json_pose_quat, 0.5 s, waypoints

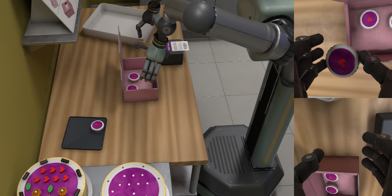R 513 -257 951, 18 0 -98, -98 0 -18, 59, tips 0 -39 145, 23 37 146, 0 37 147, -23 38 146. L 530 66 994, 33 11 -94, -12 -98 -16, 53, tips 0 33 145, 23 -37 147, 0 -38 147, -23 -31 148. Base. Camera 569 1154 1992, -2 -69 -73, -100 5 -2
{"right": {"position": [0.513, -0.257, 0.951], "rotation": [0.063, -0.705, 0.704, -0.065], "gripper": 0.059, "thumb": [0.000, -0.039, 0.145], "index": [0.023, 0.037, 0.146], "middle": [0.000, 0.037, 0.147], "ring": [-0.023, 0.038, 0.146]}, "left": {"position": [0.530, 0.066, 0.994], "rotation": [0.067, -0.982, 0.073, -0.163], "gripper": 0.053, "thumb": [0.000, 0.033, 0.145], "index": [0.023, -0.037, 0.147], "middle": [0.000, -0.038, 0.147], "ring": [-0.023, -0.031, 0.148]}, "base": [0.000, 0.000, 0.000]}

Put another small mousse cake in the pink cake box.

{"right": {"gripper": 0.060, "index": [0.023, 0.038, 0.146], "middle": [0.000, 0.038, 0.147]}, "left": {"position": [0.537, -0.083, 0.926], "rotation": [0.060, -0.979, 0.105, -0.166], "gripper": 0.052, "thumb": [0.000, 0.032, 0.145], "index": [0.023, -0.038, 0.147], "middle": [0.000, -0.038, 0.146], "ring": [-0.023, -0.029, 0.147]}}
